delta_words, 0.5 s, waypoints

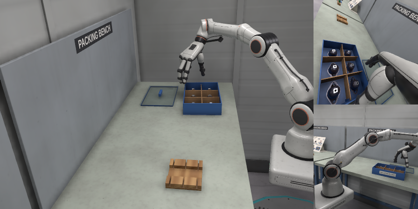R 178 536 1521, 0 100 -1, -77 0 -63, 136, tips 21 -16 175, 33 149 177, 9 149 178, -14 57 93, -31 55 84. Base. Camera 655, -2 42 91, 100 6 0

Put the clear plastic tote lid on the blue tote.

R left 43 up 9 away 5 cw 11 close 26t500518501i500479501m500482499r500500500l500500500 B500500500
